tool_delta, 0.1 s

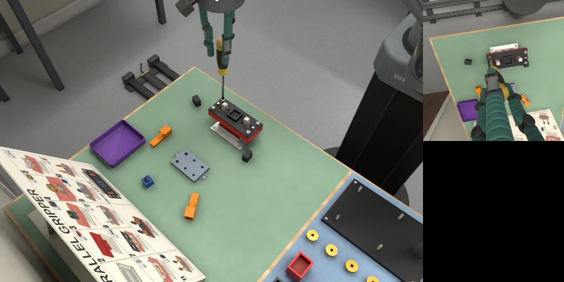R 4 569 652, 0 100 0, 99 0 -16, 34. Base. Camera 809, -3 82 57, 100 3 0

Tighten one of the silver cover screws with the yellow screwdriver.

R499502501500499442488 B500500500
